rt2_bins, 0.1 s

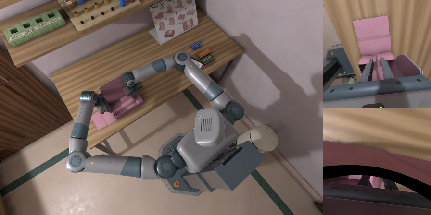R 599 89 29, -1 -5 -100, -4 -100 5, 37. L 613 298 71, -1 -22 -98, 100 -6 1, 28. Base. Camera 41 302 1205, 30 -24 -92, -61 -79 1

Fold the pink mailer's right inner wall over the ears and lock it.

0 128 127 129 127 129 128 189 128 128 128 128 128 128 196 128 128 128
